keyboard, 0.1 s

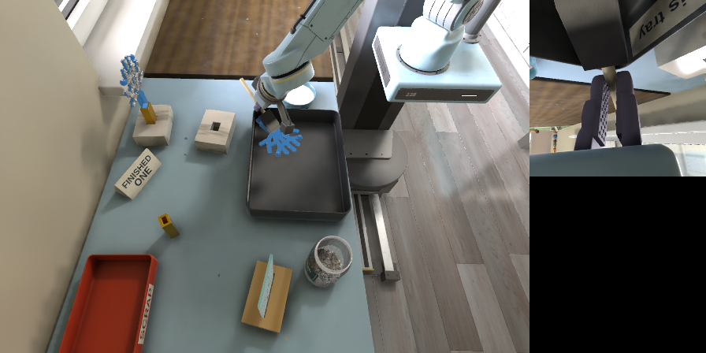R -8 538 529, -30 89 34, -74 1 -68, 9. Base. Camera 614, 1 86 51, 100 -1 0

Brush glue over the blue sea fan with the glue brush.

> a1 r4 w2 x9
